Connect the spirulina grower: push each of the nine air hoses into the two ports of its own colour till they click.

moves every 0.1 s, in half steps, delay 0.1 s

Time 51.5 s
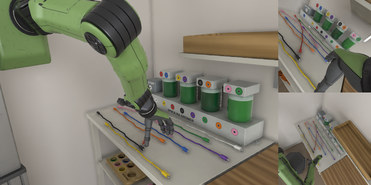C517 R504601423500600500566500575096t515488623i521606624m504606625r487607622e480502351

hold
Rm500498500
Ri498500500m500481499r500489501
Ri496500500m500456485r500458494
Ri495500500m502445462r502437467
Rm502460456r503450448
Ri498500500r502479458
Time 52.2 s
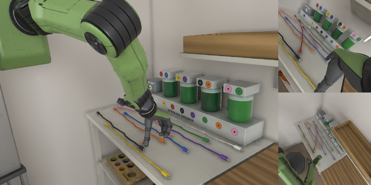C517 R504601423500600500566500575076t515488623i517605624m505552599r488550602e480502351

Rr501496480
Rm500499494r500499493
Rm500500495r500500495
Rr500501496 B500500502
B501500508
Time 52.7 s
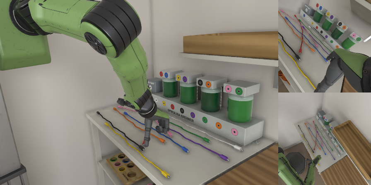C517 R504601423500600500566500575072t515488623i515605624m506543575r490540567e480502351

B502500517
B503500526
R501500503 B503500533
B504500541
R499498502 B505500548
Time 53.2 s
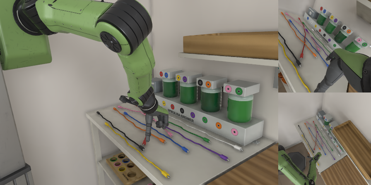C517 R505601435500600500559500580072t515488623i515605624m506544574r490540566e486502359

B505500555
B506500561
B507500567
B508501571
R500500503 B508501575
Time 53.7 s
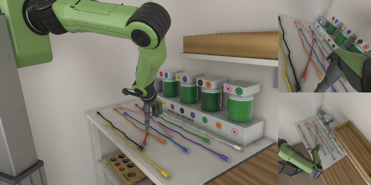C517 R502600465500600500540500592072t515488623i515605624m506544574r490540566e500502385

B508501579
B508501581
B508501584
B508501585
B509501585
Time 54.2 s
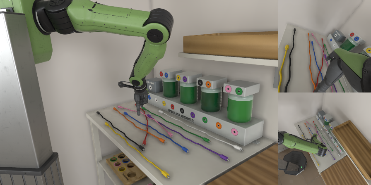C517 R487600503500600500511500599072t515488623i515605624m506544574r490540566e509502426

B509501583
B508501582
B508501580
B508501578
B507501573
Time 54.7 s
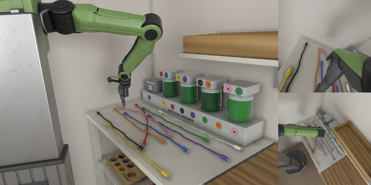C517 R465600533500600500484500599072t515488623i515606624m506544574r490540566e505502469

B507501568
B506501563
B506501557
B505501550
R500500498 B504501544
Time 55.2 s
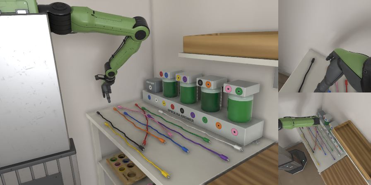C517 R435600555500600500458500591072t515488623i515606624m506544574r490540566e493502502

B503501536
B503501529
B502500520
B501500512
B499500505
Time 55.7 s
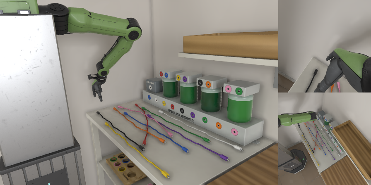C517 R422601562500600500448500586072t515488623i515606624m506544574r490540566e484502517

R502500499 B493500501
B482500500
B470500501
B460500504
B451500504
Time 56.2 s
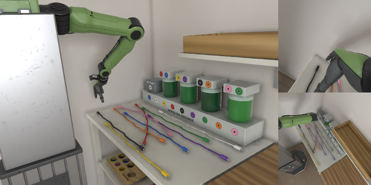C517 R427601555500600500449500586072t515488623i515606624m506544574r490540566e487502512

B443500504
B437500504
B433500504
B432500503
B433499503
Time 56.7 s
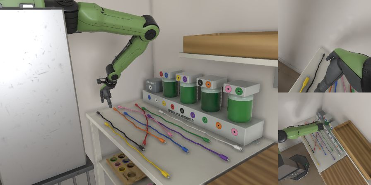C517 R443601527500600500448500585072t515488623i515606624m506544574r490540566e503502486

B436499503
B440499502
B446500500
B454500500
B463500500
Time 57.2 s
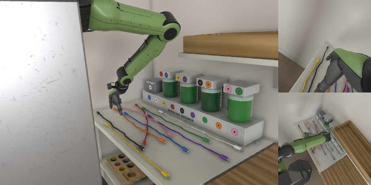C517 R459601500500600500447500585072t515488623i515606624m506544574r490540566e519502459

B474500501
B486500500
hold
hold
hold
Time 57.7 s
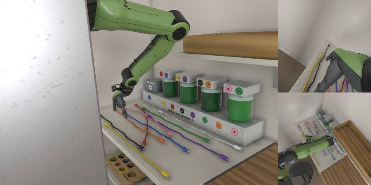C517 R463601492500600500447500585072t515488623i515606624m506544574r490540566e526502448

hold
hold
hold
hold
hold
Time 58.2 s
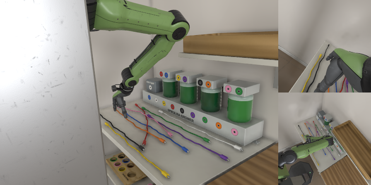C517 R464601492500600500447500585072t515488623i515606624m506544574r490540566e526502449

E499500
E486498
E459494
E425489
E393484
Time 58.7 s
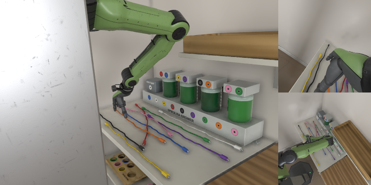C517 R464601492500600500447500585072t515488623i515606624m506544574r490540566e526502449

E371481
E360480
E364480
E381483
E411487
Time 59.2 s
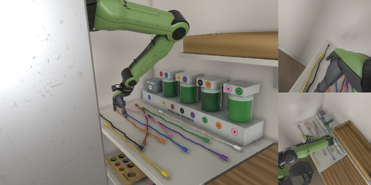C517 R464601492500600500447500585072t515488623i515606624m506544574r490540566e526502449

E447492
hold
hold
hold
hold
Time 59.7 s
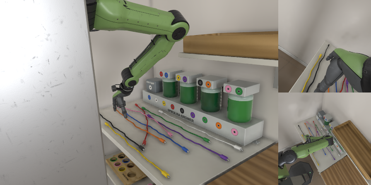C517 R464601492500600500447500585072t515488623i515606624m506544574r490540566e526502449

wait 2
R524512500502512496500t500505501i500496501
R551528500502524490500t500512501i500489501
R577542496502536485500t500512501i500488501
R597550492503544479500t500511499i500487495
R606554487500550476500t500510493i500487487
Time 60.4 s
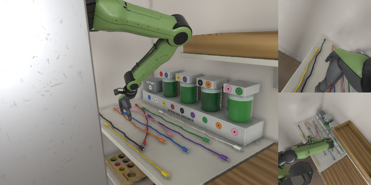C517 R473606492506600501461502592056t515498624i515595625m506544574r490540566e528507441

R607552483499550474500t500513485i500487483
R606550481499552472500t501511484i501490488
R605546480498554470500t501511489i501490495
R600536484498556467500t501511495i501490499
R596526490496556466500t501509499i501495500
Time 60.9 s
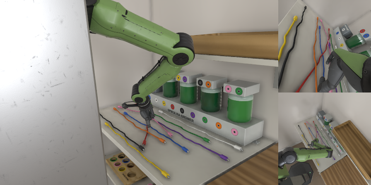C517 R503619487528596492509506599027t516516608i516575608m506544574r490540566e526523425

R588514494495554464500t500503500i500496500
R581506495494554466500
R569500490492556467500
R555496484489556470500t500501500
R535488482486556472500t501503498i501495498m500500499r500500499
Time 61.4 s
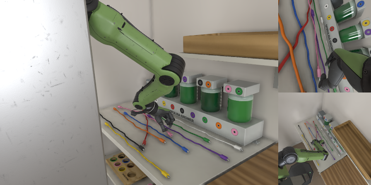C517 R526624483545583467558501582017t517523607i517568608m506543574r490540566e516539424

R516480488486556475500t500502500i500500499m501500500r500500499
R497470497487556477500t500504499i500497499
R486464502488552481500t500501500i499502501m500500501r500500501
R480464502490544485500
R480470499491534490500
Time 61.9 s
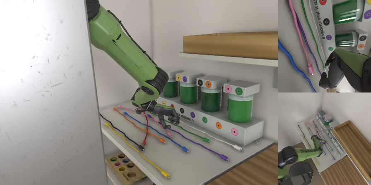C517 R528618479536568436590493543012t517528606i518565607m507543574r490540566e503549436

R487482498495518494500t500499500i500501500
hold
hold
hold
R505516509501498504500
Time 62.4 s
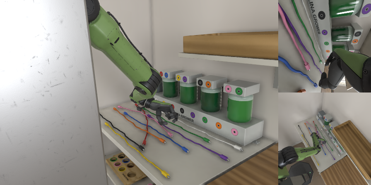C517 R525614478529563428595490529014t517527606i517568608m506543574r490540566e498550441

R509536516502498509500
R509552516505496512500
R506560513508496512500
R504554507508498512500
R501542504505498509500
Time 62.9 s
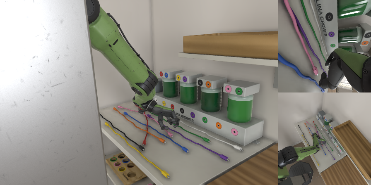C517 R527624481525568431595497531014t517526606i517568608m506543574r490540566e494552444

R499526501504498504500
R499514501503500503500
hold
R500502500
hold
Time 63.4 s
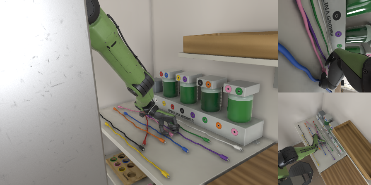C517 R527631482521571433595501531014t517526606i517568608m506543574r490540566e491553445

Rt500500501
Ri500496500
Ri500495500
hold
Ri501495500
Ri501495500
Ri501494500
Ri501494499
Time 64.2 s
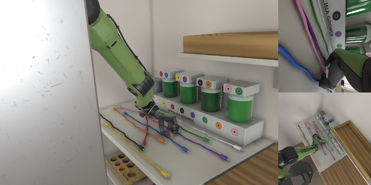C517 R527631482522571433595500531012t517526607i518563609m506543574r490540566e491553445

Ri501494499
Ri501494499
Ri501494499
Ri501494499
Ri501494499
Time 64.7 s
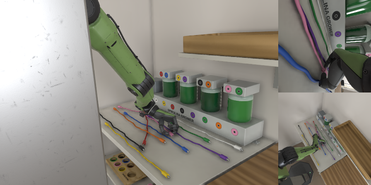C517 R527630482522571433595500531009t517526607i518558609m506543574r490540566e492553445

Rt500501499i500498499
Rt501507498i501495497m500500499r500500498
Rt500504499i500499499m500501500r500500499
Ri500498499
Rt501507497i502490495m500500499r500500499
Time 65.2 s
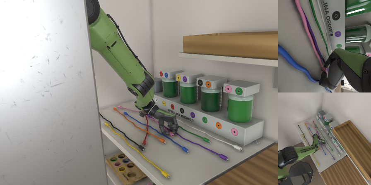C517 R527630482522571433595500531005t517529607i518556608m506543574r490540565e491553445

Rt502514494i503484491m500500497r500500497
Rt502518491i504481488
Rt502518490i504479487m500500497r500500497
Rt502518489i504479485m500500497r500500497
Rm500500497
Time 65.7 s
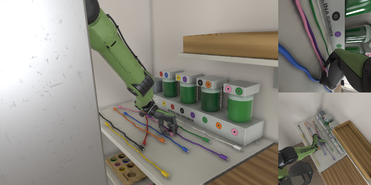C517 R527630482522571433595500531004t517531608i518557610m506544570r490540562e491553445

Ri505478485m500500497r500501497
Rt503521486i505476482m500500497
R500498494499500499500t504525483i507473478m500500497r500501497
R504492486496500496500t504526482i507472477m500500497r500501498
R519484467495500488500t503527481i507472476r500501498
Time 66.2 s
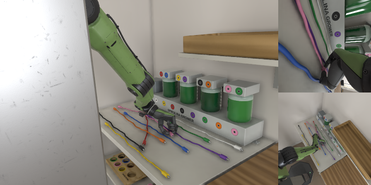C517 R527630482522571433595500531003t519532608i518557610m506544565r490542557e492553445

R532478448495498486500m500501498r500501499
R541482432495496483500
R543488422494494484500
R548494418495494486500
R548498418497496487500
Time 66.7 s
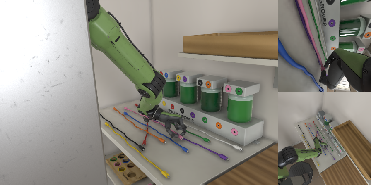C517 R537626466533564431593489535003t519533608i518556610m506545563r490543556e501551433

R548500418497496487500
R545500418496496490500
R545500418496496490500
R545498418496496493500
R546498419498496494500
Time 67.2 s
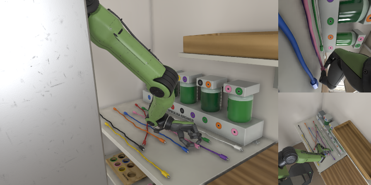C517 R550625444542558430590481538003t519533608i518556610m506545563r490543556e511547419

R548498418498496494500
R546498416499498496500
R545496418499498496500
R545494418
R545494418497500497500
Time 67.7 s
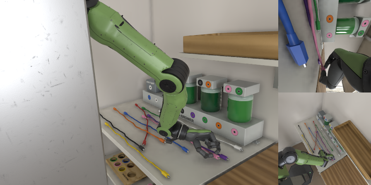C517 R562624422546555431588478541003t519533608i518556610m506545563r490543556e517540407

R546492416
R545490418
R539490426
R534490435
R526492451
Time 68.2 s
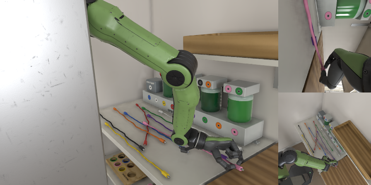C517 R574622401547554430588477541003t519533608i518556610m506545563r490543556e521533397

R518494466
R508498485500500500500
R503500495
hold
hold
R499492501
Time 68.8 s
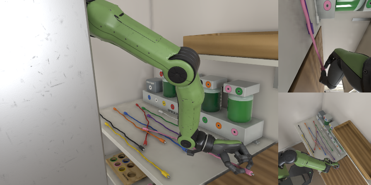C517 R577621395546554430589478541003t519533608i518556610m506545563r490543556e522530394

R498484504500498497500
R502468517498494494500
R505456533493490493500
R510448550491486490500
R516444561489484488500
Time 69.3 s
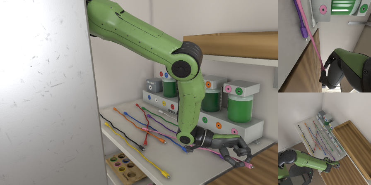C517 R578615398551551431586476545002t519533608i518556610m506545563r490543556e525526395

R526448563487484488500
R536456559488486489500
R542474556491490492500
R542490559492492497500
R529498566494490502500
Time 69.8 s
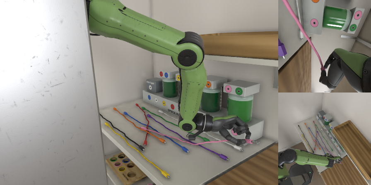C517 R586603414563539433577474558002t519533608i518556610m506545563r490543556e528521405

R514498573497488503500
R499496584500488503500
R489498590501486504500
R482498591502484509500
R477500589502484509500
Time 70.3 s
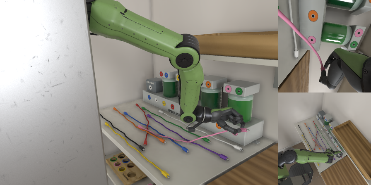C517 R589602435568540438572478566002t519533608i518556610m506545563r490543556e528522415

R470502587504484510500
R468504584505484512500
R462510581506482513500
R457514578506482516500
R453516574505484517500
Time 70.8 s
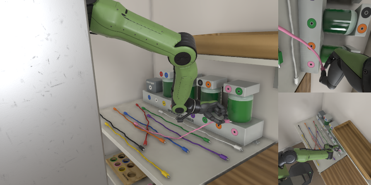C517 R582604458572549451564482575002t519533608i518556610m506545563r490543556e528521423

R455514567505486517500
R458512553506488516500
R469510538505492512500
R483504520501496507500
hold
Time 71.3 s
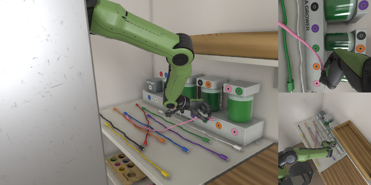C517 R571608475570560462556487582002t519533608i518556610m506545563r490543556e527522428

hold
hold
B499500500
B492500500
B478500500
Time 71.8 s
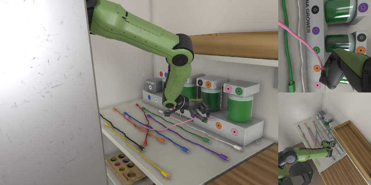C517 R570608475570561462555487582002t519533608i518556610m506545563r490543556e527522428

R502500496 B462500500
B450500500
B443500499
R502498496501500501500 B442500499
R499498501 B447500499
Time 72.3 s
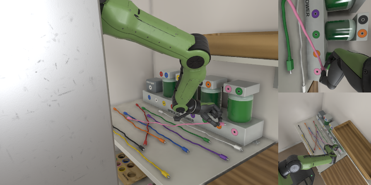C517 R581608458570561462556487582002t519533608i518556610m506545563r490543556e537523410

B456500500
B469500500
B485500500
hold
hold
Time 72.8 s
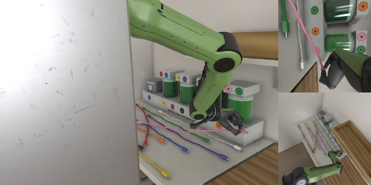C517 R592608440570561463556487582002t519533608i518556610m506545563r490543556e548522393

hold
hold
hold
hold
hold
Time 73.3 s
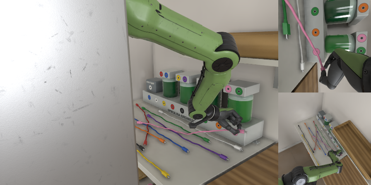C517 R592608441570561462556487582002t519533608i518556610m506545563r490543556e548522393

hold
R499500501500500500500
hold
hold
hold
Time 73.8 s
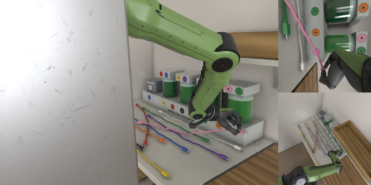C517 R592608441570561462556487582002t519533608i518556610m506545563r490543556e548522393

hold
R497498508496494501500
R495498518491486502500
R491500529485476508500
R488506535480468510500
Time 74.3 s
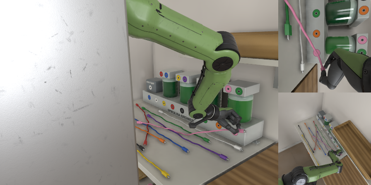C517 R591608442570561463553489584002t519533608i518556610m506545563r490543556e548522394

R486512529475462511500
R487516522472458511500
R489518512471458510500
R491518508470458508500
R491516505470456508500
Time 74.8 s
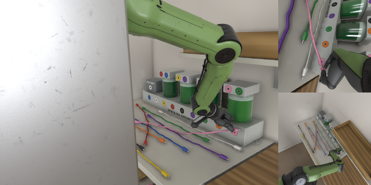C517 R588611450576560475520515597002t519533608i518556610m506545563r490543556e550517396

R493514504471456507500
R490514504474458507500
R487512503477458507500
R488508505478458506500
R490506504480460504500
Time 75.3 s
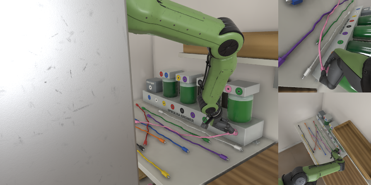C517 R586615452579560491480539590002t519533608i518556610m506545563r490543556e551512397

R482510500481462509500
R475516496485466513500
R486514499492476512500
R505506506498488507500
R519502510503494503500
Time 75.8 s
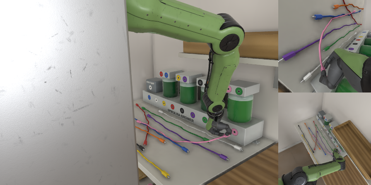C517 R582619453574566507450548572002t519533608i518556610m506545563r490543556e551510398

R522500513504498502500
R515500508
hold
hold
hold
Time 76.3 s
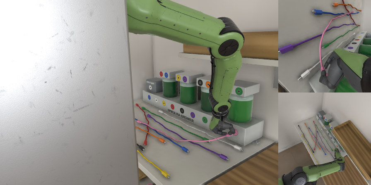C517 R586619455573567510448546572002t519533608i518556610m506545563r490543556e551513397

R504498502500498494500
R508498503499496490500
R508498503
R505498503501500499500
R504498504
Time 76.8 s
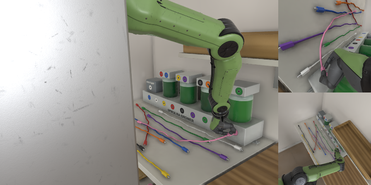C517 R587619455576564511449548571002t519533608i518556610m506545563r490543556e551514397

R507500505
R507500505503500500500
R505500503
hold
hold
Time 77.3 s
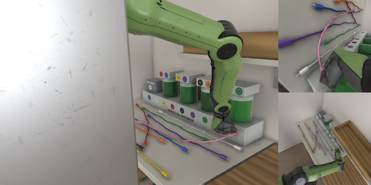C517 R588619457576564512449547572002t519533608i518556610m506545563r490543556e550515396

R513496502
R520494504503500500500
R522494504
R521496503
Ri507474478
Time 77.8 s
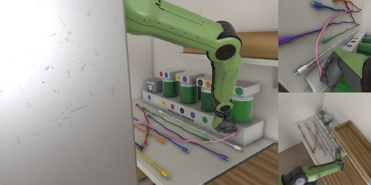C517 R590618458576564513449546572000t519539605i520549605m506545563r490543556e550515397

Rt502522485i505480484
R498504494
R491504492497500500500t502522484
R492506494t502523483
Ri505481483
